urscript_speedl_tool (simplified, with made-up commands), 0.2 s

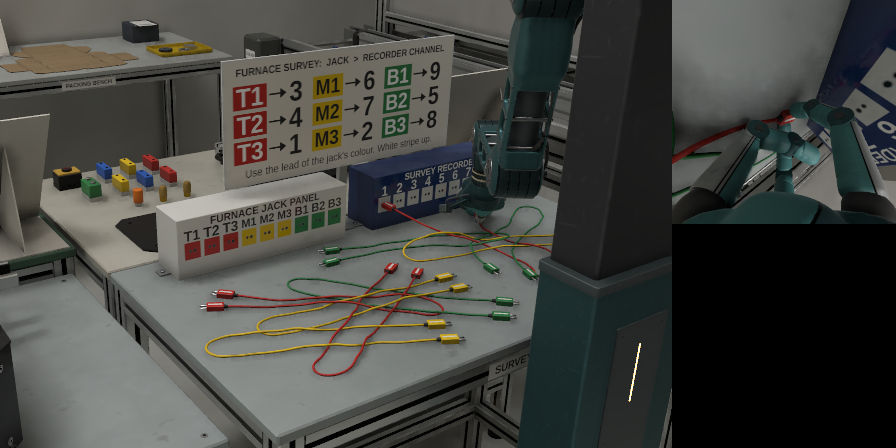R 337 722 1801, 8 72 69, 8 -69 72, 26, tips 0 30 106, 15 8 150, -14 8 150. Base. Camera 730, 1 39 92, 100 -3 0

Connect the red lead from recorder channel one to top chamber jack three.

speedl(in_tool([0.001, 0.027, 0.015, 0.00, 0.00, 0.00]), a=5)
rq_move(236)
set_thumb([0.000, 0.000, 0.000])
set_index([0.000, 0.000, 0.000])
set_middle([0.000, 0.000, 0.000])
set_base([0.000, 0.000, 0.00])
